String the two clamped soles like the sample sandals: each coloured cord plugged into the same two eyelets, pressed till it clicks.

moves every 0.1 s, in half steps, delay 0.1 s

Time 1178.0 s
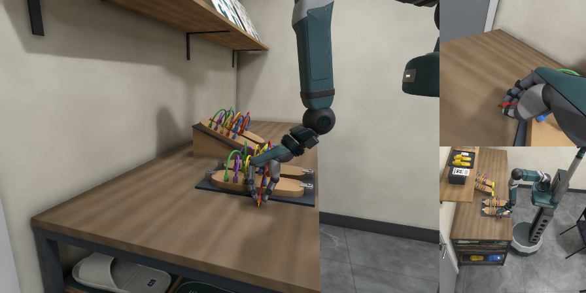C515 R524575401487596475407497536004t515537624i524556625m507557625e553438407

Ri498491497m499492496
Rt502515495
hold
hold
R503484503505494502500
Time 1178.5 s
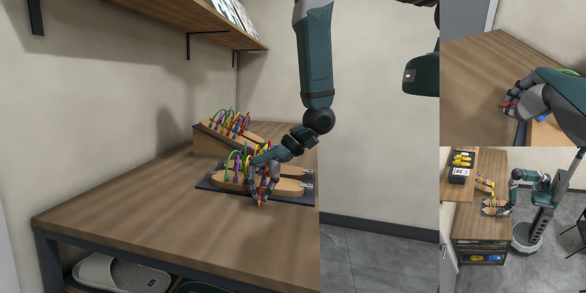C515 R524575401487596475407497536003t515537624i524555626m506557625e553438407

R507470508512488504500
R511468513518482504500
R514474514525476504500
R514478516527474505500
R516480515527474505500
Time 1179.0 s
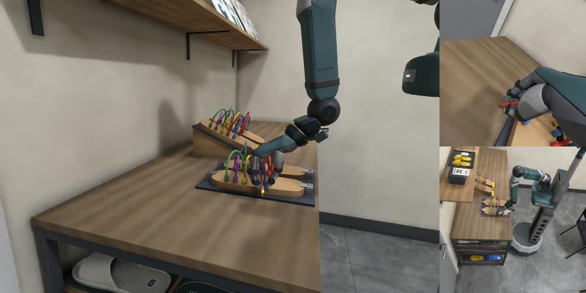C515 R527568404486599490402488518002t514538624i524555626m506556624e556432408

R512482515527476503500
R506484515527476503500
R492490514527476505500
R481494511527474505500
R473498512527476503500
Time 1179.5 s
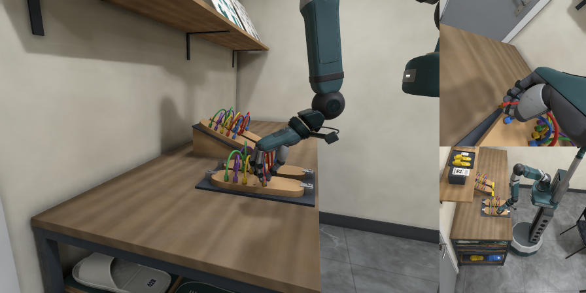C515 R528564408483598510402483494002t514538624i524555626m506556624e557429409

R471498513527476503500
R471500513527476505500
R475502513527476505500
R491504516520484503500
R509510518513492501500
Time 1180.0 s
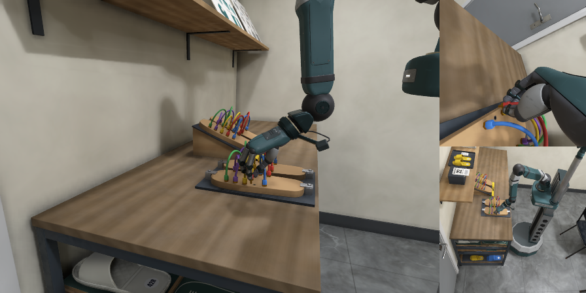C515 R520564413476592529406485469002t514538624i524555626m506556624e557430410

R511516513
R507518506
R503512503
hold
hold
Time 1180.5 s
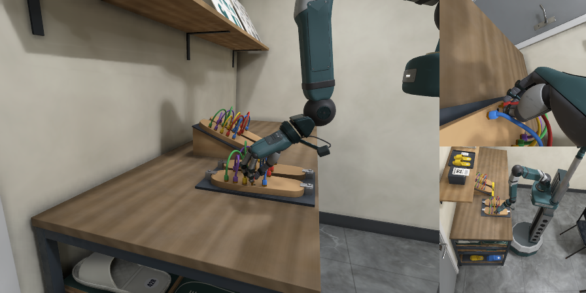C515 R522567415475591533407486467002t514538624i524555626m506556624e555433411

hold
R500498500
R503494501
R506494504500502500500
R511498507
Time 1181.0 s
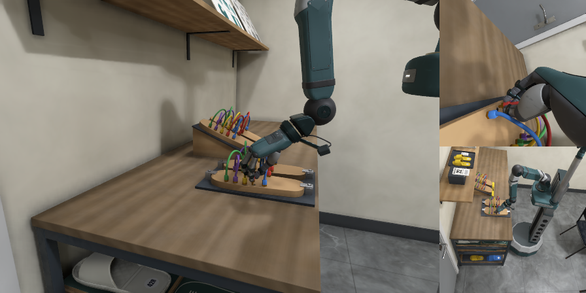C515 R522566415475591533407486467002t514538624i524555626m506556624e556432411

R510506503
R504510500
R502508499
hold
R500504500
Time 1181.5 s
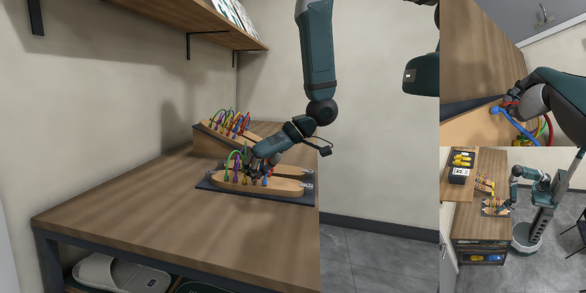C515 R524567416475591533406486467002t514539624i524555626m506556624e555433412

hold
R500504500t503517493i498490496m500492497
R500508500494506500500t504524490i497487495m500489495
R501514502489510500500t505525489i497486494m500488494
R502520499
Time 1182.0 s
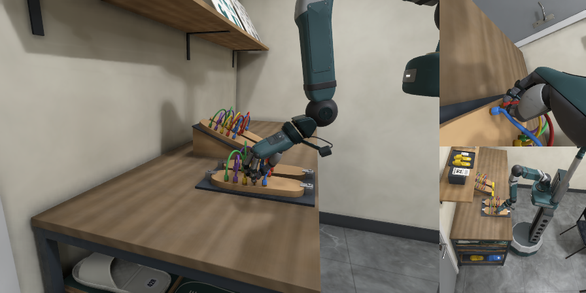C515 R524567416476592531406485470001t513540623i524555625m507556625e555434412

R503524497
R502524499
R499522503
R501524504499502498500
R506524504
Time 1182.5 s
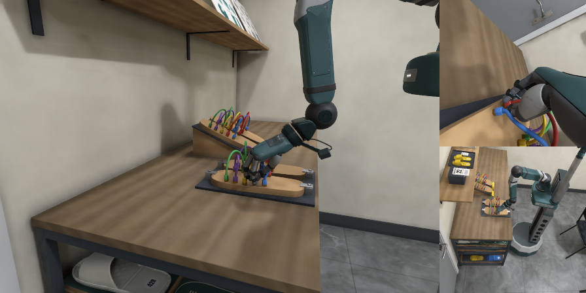C515 R524569416476592530405484472000t510541623i525552624m508558625e554436413

R505526502
R500518500
R500508500
R500500500
R500500500
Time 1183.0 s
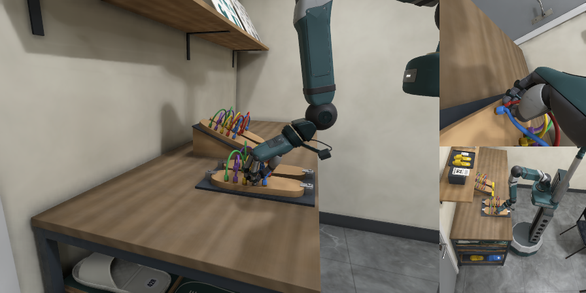C515 R524570416477593529405485473000t510541623i525552624m508558625e554436413

hold
hold
Rt507521491i496491496m497487494
Rt506509497i498498499m498494497
Rt505495500i499507500m499502499
Rt505490502i500510501m500505500
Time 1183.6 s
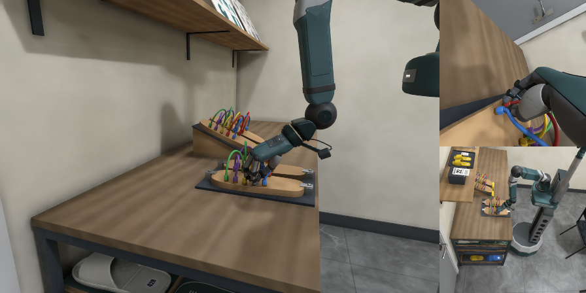C515 R524569416477593529405485473000t510540623i525553625m506558625e555436413

Rt505490502i499510501m500505500
Rt505489502i500508501m500504501
Rt504490501i499503500m500504501
Rt504490501i499500500
R504490499t503489501i500498500m500505501
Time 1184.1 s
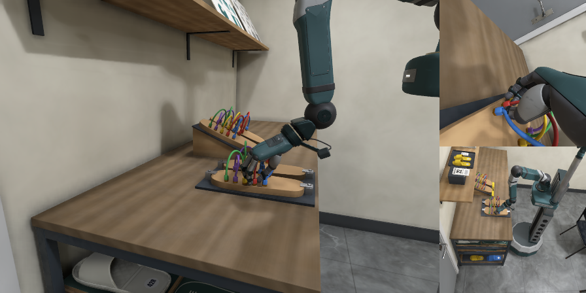C515 R524569416477593529405485473012t514535623i524565625m506561624e555435413

R508466493500498500500t503488502m500506502
R507440491496502500500t502488502i500499500
R504418492489510498500m500501501
R494408496481518494500m500498500
R487408499476524492500t499503500m500497499
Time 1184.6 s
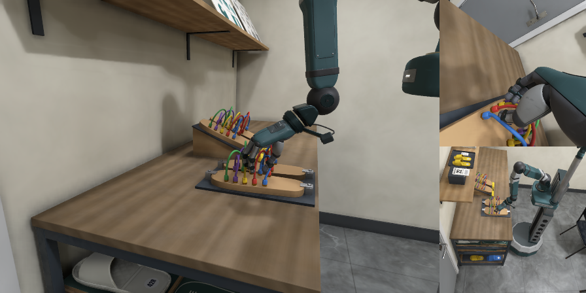C515 R524558415478594526404485476025t517524625i524563625m506566626e560423412

R487428499479520495500t498507499
R494464500489510498500
R498492501
Rt499502500
hold
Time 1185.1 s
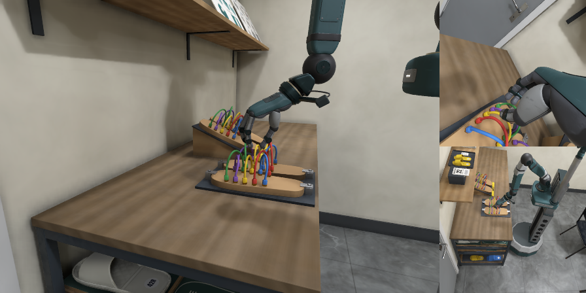C515 R522544414485598515401486491018t516530624i524563625m506563625e571408411

R512506498503496503500t500488500i500513500m500513500
R530518495512488510500t500487500i500514500m500514500
R545524494518484515500
R549526495519484516500m500504500
R551528498519484516500t500498500
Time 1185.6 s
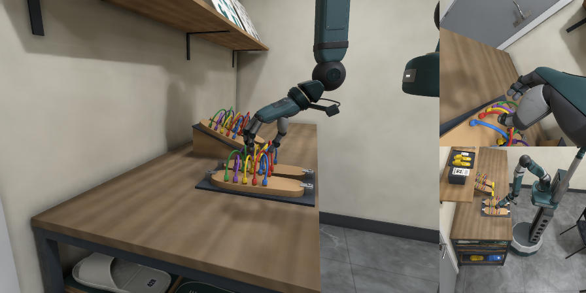C515 R527546413478595521403481482042t515519624i524575625m506576625e567412411

R551528505521486518500
R552528513523488517500
R553528521523492517500
R549526529523496517500
R548526538525500516500
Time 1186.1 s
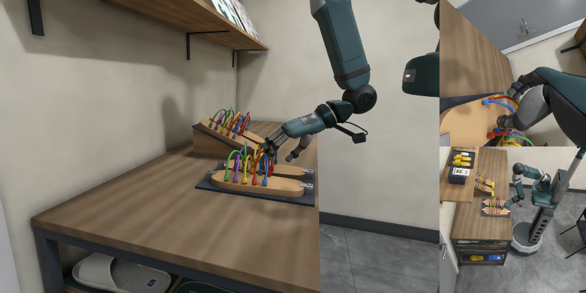C515 R542554417459583537410471466045t515517624i524577625m506577625e554437414

R545526545525502516500
R543526548525506516500
R534520539521506511500
R518510519
R504502505
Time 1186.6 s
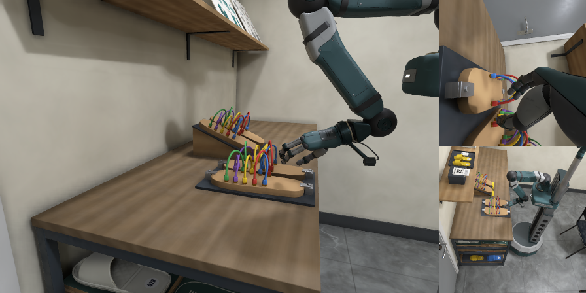C515 R551559427451569553413468462045t515517624i524577625m506577625e551456423

hold
hold
hold
R490488508489508498500t500506500i500495500m500495500
R478476517475516495500
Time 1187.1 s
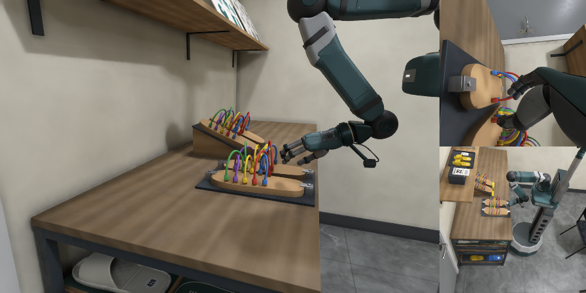C515 R552559428452569554413468463044t515517624i524577625m506577625e552457424

R476472522470520494500i500495500m500495500
R476474522470520494500t500505500i500495500m500495500
R475474520469520492500t500504500i500495500m500495500
R473476521469520492500t500504500i500495500m500495500
R472482521469522492500t500504500i500495500m500495500
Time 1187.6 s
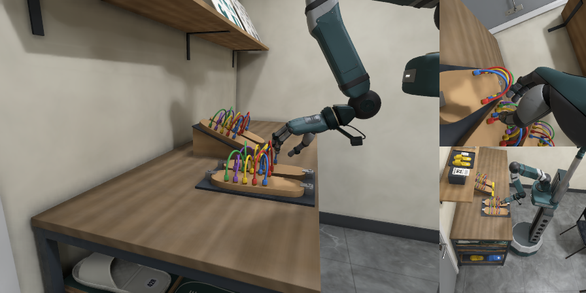C515 R545552433466586539406467491027t515525625i524567625m506567625e559433428

R469490524471522490500t500504500i500495500m500495500
R466498523472520487500t500505500i500495500m500495500
R462504523473520484500t500505500i500494500m500495500
R458512524475520484500t500505500i500494500m500495500
R456518525474520482500t500505500i500494500m500495500
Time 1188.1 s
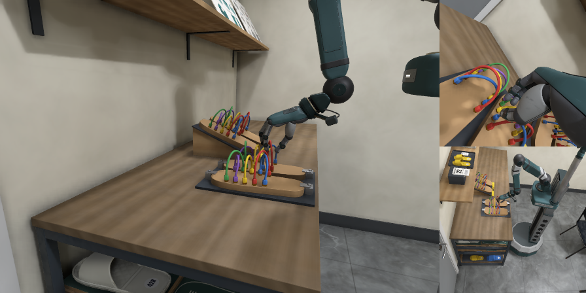C515 R536553438483597519404479517012t516532625i524559626m506560625e566420430

R456522525474520482500t500505500i500494500m500495500
R459526522477520483500t499505500i500494500m500495500
R471536515484514487500t499505500i500494500m500495500
R485542510491508493500t500505500m500495500
R493530505t500505500
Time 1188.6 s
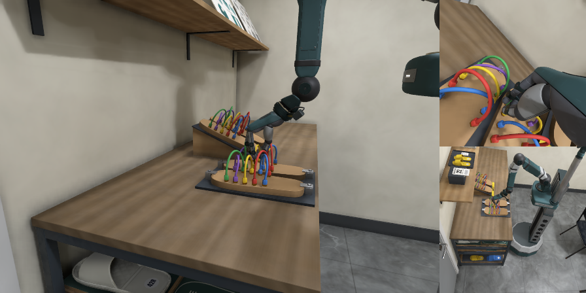C515 R528560442497600504405496532000t515538625i524552626m506553626e566420431

Rt501507498i499496498m500496498
R502500499500500500500t501512496i498494498m499494497
Rt501513495i498494497m499494497
Rt501508497i499496498m500496498
Rt500502499i500499499m500499499
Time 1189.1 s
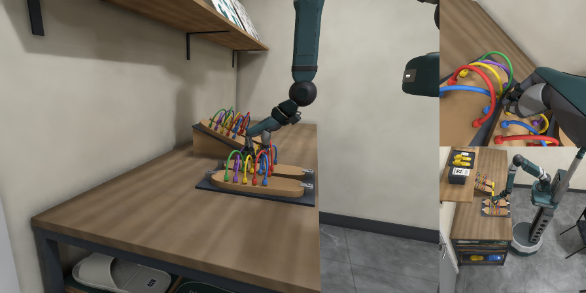C515 R527563443497600503406496533000t515543624i524550625m506550625e565423432

Rt501502499
R499504503
R494510507m500498500
R494514507
R497516503
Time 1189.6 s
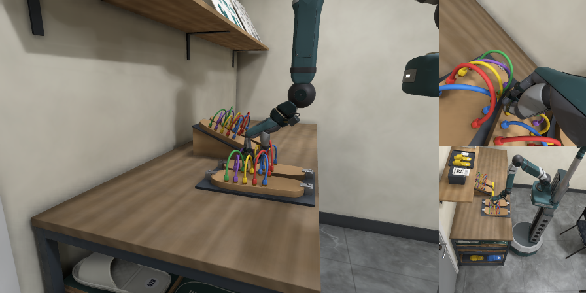C515 R527565443497600503406497534000t515542624i524550625m506550625e564425433

R501514502
R500510500i499496499
R500508500t501512495i498491497m499495497
R501508502t502522491i496487495m499491495
R501506502t503525489i495486494m499490494
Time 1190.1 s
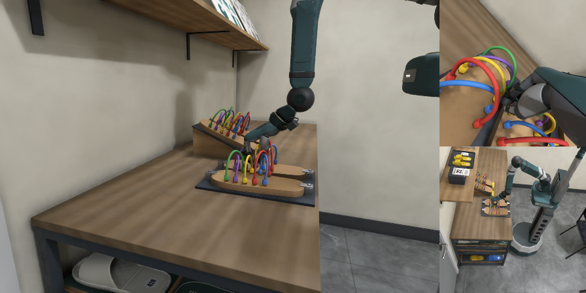C515 R526567444497600503406496533000t515543623i524548625m506548624e563428433

Rt502521491i496491496m499492496
Rt501508496i498498498m499498499
Rt500500499i499501500m500501501
R503504501t500499500i500501500m500502502
R501504502m500502501
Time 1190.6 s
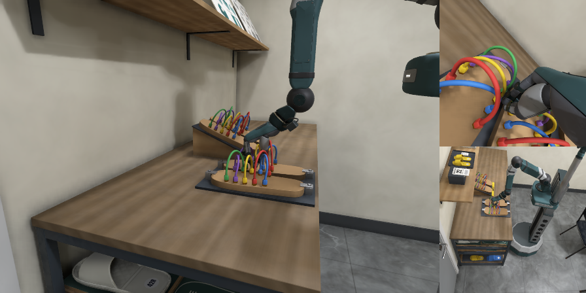C515 R526567443497600504406496533000t516542623i525550625m505548624e563428433

R499506503t500501499
R498508501i500499500
R499506498m500503502
R503506497
R505506496i499498499
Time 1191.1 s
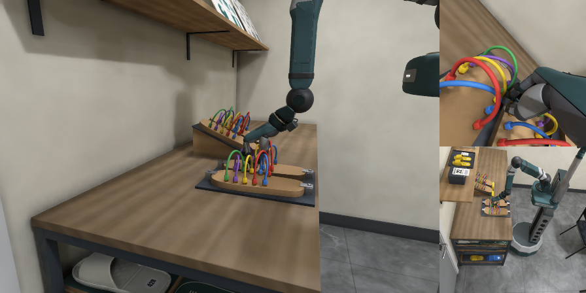C515 R526568443497600503406496533000t516542623i525551626m505548623e562428433

R506506500
R505504502
R504502505500502500500
R502502506
R498502505
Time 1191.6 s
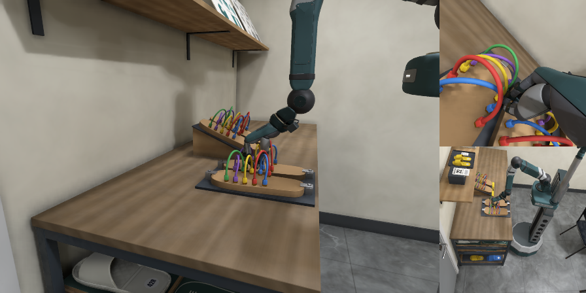C515 R527568443497600503406496534000t516542623i524550625m506550624e562429433

R495502504
R496502501500500500500t500502500m500501501
R501502497m500501501
hold
R503502501
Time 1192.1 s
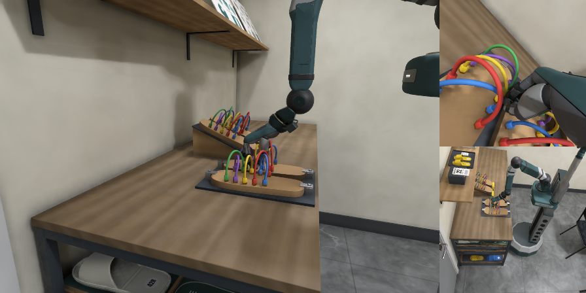C515 R526568443497600503406496534000t516542623i524550625m505549624e562429433

R501498502
R501494502
R501494502
hold
hold
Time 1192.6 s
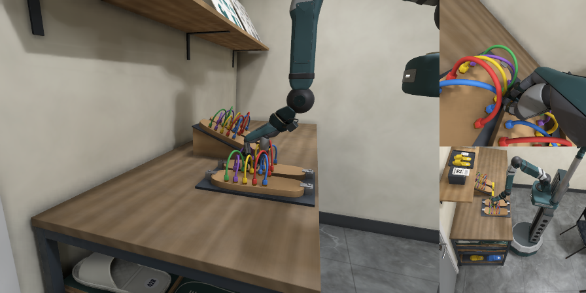C515 R526568443497600503406496534000t516542623i524550625m506550625e562428433

Rm500499499
hold
R500498500
R499498496500498500500
R500496494
R499490496t500502499
R502482499
R507476502
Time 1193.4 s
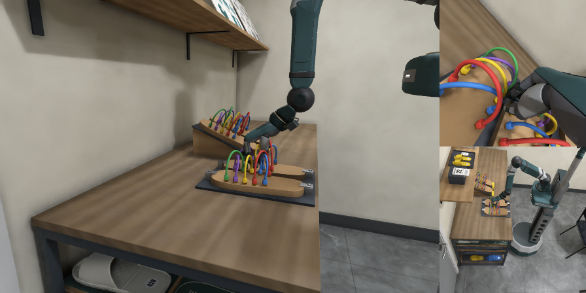C515 R526567443497600503406496533000t516542623i524550625m506550624e563427432

R509482501
R504492500
hold
hold
hold
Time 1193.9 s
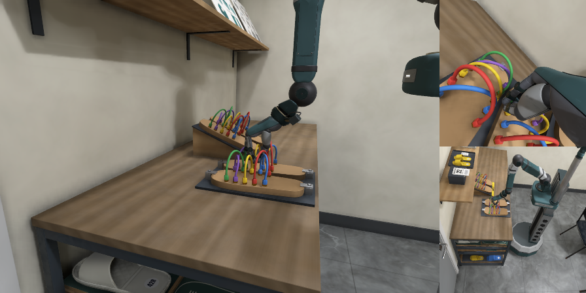C515 R527563443497600503406496533000t516542623i524550625m506549624e565424432

Rt500501500i499499500m501500500
R500500500500500500500t500496501i500504501m501505501
Rt500491501i500510500m501511501
Rt499490501i501512501m500512501
Ri500509499
hold
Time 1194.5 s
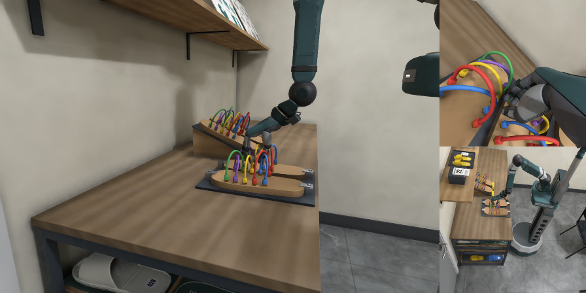C515 R527563443497600503406496533011t515534624i524560626m507560625e564424432

hold
hold
R500500506499502498500
R499504515495506493500
R497506520493508492500
R498508522492510490500
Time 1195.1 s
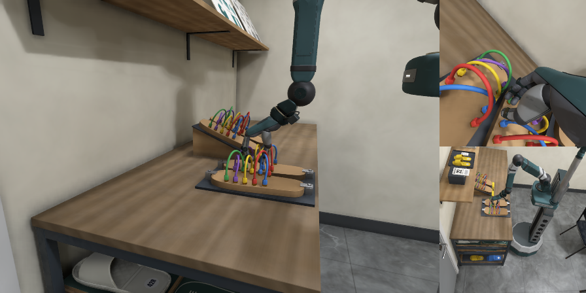C515 R527564445500600501407500536016t515532624i524563625m506562626e565423434

R499506520495508491500
hold
hold
Rm500501500
hold
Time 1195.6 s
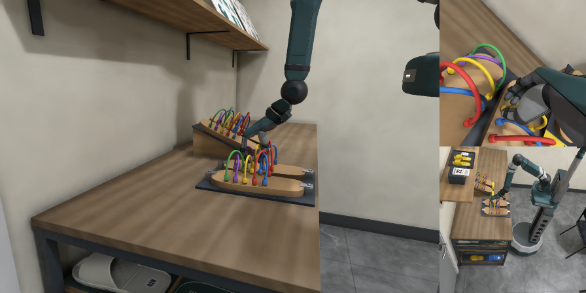C515 R527564447505600498408505540015t515532624i524563625m507562625e566423435

hold
R501502504
Rm499502500
hold
hold
Rt501508500i497491500m498493501
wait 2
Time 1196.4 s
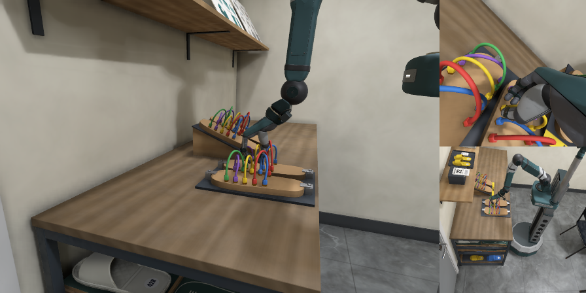C515 R527565447505600498408505539005t515537625i522557625m505557626e566424435

hold
hold
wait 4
R501504504
R501506502
R501510502
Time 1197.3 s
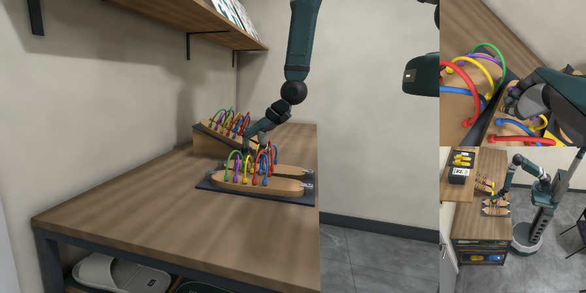C515 R527565448505600498408505540001t516539624i521554625m505555626e565424435

R503512501
R503514501
R502516499
R502518499
R503520497
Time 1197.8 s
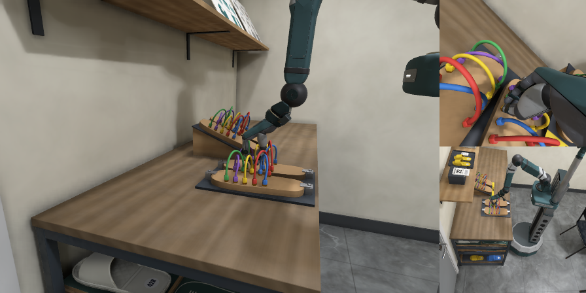C515 R527567448504600498408504540000t516540624i521554625m505555625e565426436

R501520497t499499500
R500518500t498499501i500501501m499499500
R503518501t497499500
R504518500t497500500i500502501m498500500
R506520500t496502500
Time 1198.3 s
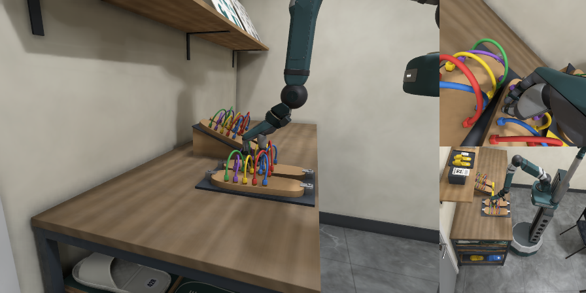C515 R527567448504600499408504540001t516538625i521555626m504553625e564426436

R508520497t496502500m499502501
R506520498t496503499i501499499
R503518501
R501514502
R501508502
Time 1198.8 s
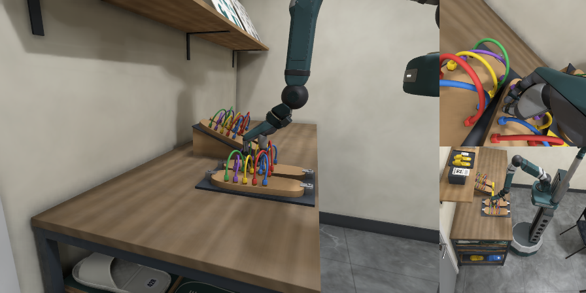C515 R527568448504600499408504539000t516539624i522555625m503555625e564427436

Rt497501499i499500500m501500500
Rt496501499m502500500
hold
Rt495502500
Rt494503499i500499500m500499501
R502508499t499493500i502506500m501508500
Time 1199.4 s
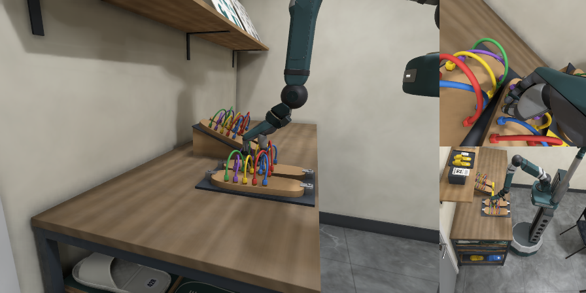C515 R527567448504600498408504540001t516538625i521555625m505555625e564426436

R502504499t498491500i503509500m501509500
R502498499t498491500i503509500m501510500
Rt499493499i502503500m502509501
R499500496i500499500m502508501
R497496499t499497500m501507502
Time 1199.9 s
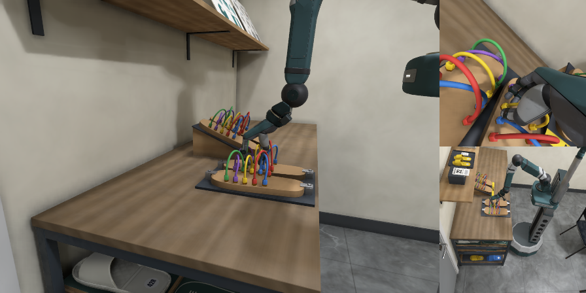C515 R528567448504600498408505540017t515530624i524563625m507561624e565425436

R499492496
R493490481500496500500t499499501
R491484469501492502500m500504502
R500468470507488508500t500502500
R517452477514486516500t501503500m500500501
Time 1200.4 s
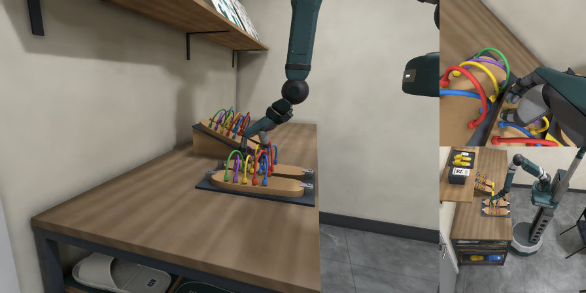C515 R527562444502600500406502535020t514529624i524562625m507567626e566422432

R533454479518484521500t501503500m499496499
R540466477522482520500m499495499
R544476475524480519500
R544480475526480518500
R546486474528478517500
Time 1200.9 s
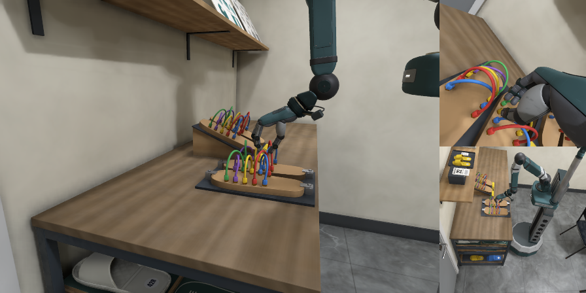C515 R536552438483597519404479517015t515532624i524562625m506562625e566419430

R544492475528478517500
R538498477529480515500
R535506479529480510500
R530516478529478509500
R528522477531478508500
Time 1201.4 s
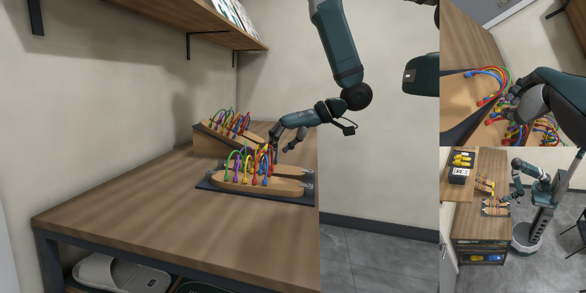C515 R545552434468587537406468494015t515532624i524562625m506562625e561429429

R526526478531478508500
R525528480530480506500
R525528480530480506500
R523526481530482506500
R515516488519488506500
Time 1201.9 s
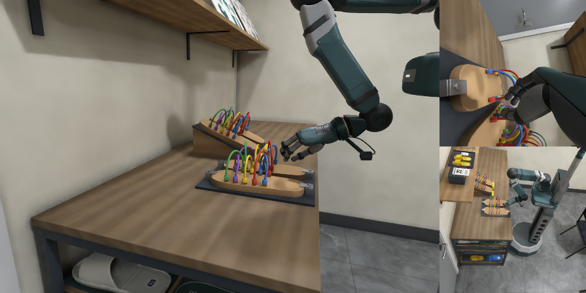C515 R551558428453570553412468464015t515532624i524562625m506562625e552454425

hold
hold
R500500500
R497500497499500496500t500494500i500507500m500506500
R482492487494496485500t500482500i500519500m500518500
